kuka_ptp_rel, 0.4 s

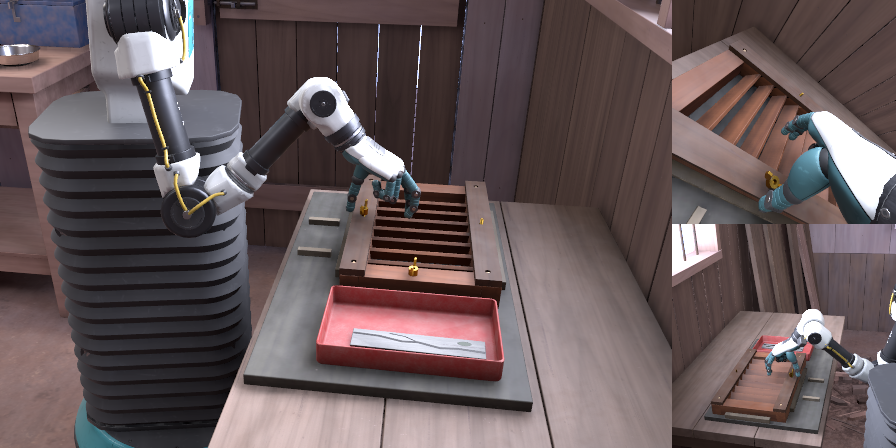R joints 9 10 130 1 -99 15, 428 -279 88, 0 0 -100, 98 -22 0, 89, tips 15 -7 124, 24 97 125, 7 97 125, -10 41 63, -22 40 57. Torso joints 297. Base. Camera 247 -1334 603, 9 88 -46, 100 -9 1

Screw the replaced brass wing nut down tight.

PTP_REL {A1 0.27, A2 0.20, A3 -0.36, A4 0.20, A5 0.10, A6 0.09}
GRIP(88.1)
SET_thumb({thumb_x -0.1, thumb_y 0.8, thumb_z 0.9})
SET_ring({ring_x 0.1, ring_y -1.1, ring_z 2.4})
SET_little({little_x 0.3, little_y -1.1, little_z 1.5})
